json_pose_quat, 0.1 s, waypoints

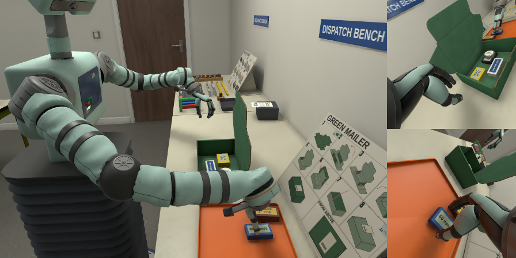R 569 -301 45, 17 -9 -98, 0 100 -9, 60, tips 13 4 105, 17 76 106, 4 77 105. L 471 229 162, 0 -26 -97, -91 41 -11, 25, tips 13 -20 104, 17 -58 106, 3 -58 105. Base. Camera 415 -852 585, 0 91 -41, 100 -3 -5
{"right": {"position": [0.569, -0.301, 0.045], "rotation": [0.088, -0.005, 0.995, -0.047], "gripper": 0.060, "thumb": [0.013, 0.004, 0.105], "index": [0.017, 0.076, 0.106], "middle": [0.004, 0.077, 0.105]}, "left": {"position": [0.471, 0.229, 0.162], "rotation": [0.070, 0.534, -0.835, 0.110], "gripper": 0.025, "thumb": [0.013, -0.020, 0.104], "index": [0.017, -0.058, 0.106], "middle": [0.003, -0.058, 0.105]}, "base": [0.000, 0.000, 0.000]}

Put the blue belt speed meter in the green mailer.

{"right": {"position": [0.568, -0.301, 0.033], "rotation": [0.088, 0.000, 0.995, -0.050], "gripper": 0.059, "thumb": [0.013, 0.007, 0.105], "index": [0.017, 0.075, 0.106], "middle": [0.004, 0.076, 0.105]}, "left": {"gripper": 0.024, "thumb": [0.013, -0.021, 0.104], "index": [0.017, -0.059, 0.105], "middle": [0.003, -0.059, 0.105]}, "base": [0.000, -0.001, 0.000]}
